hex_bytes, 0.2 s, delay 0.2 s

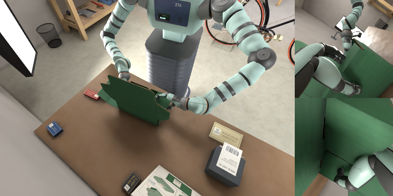R -167 717 477, -47 44 -76, 86 4 -51, 0, tips 15 28 91, 17 39 90, 5 39 51. L 52 686 428, -54 83 12, 71 53 -47, 64, tips 12 -1 104, 18 -78 105, 3 -77 105. Base. Camera 761, -4 83 56, 100 5 0

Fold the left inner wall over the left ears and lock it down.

8007FA800800800800FE98008008008008008008008008007FF80985F6AC8467C838F800800800800800800800800800800800800
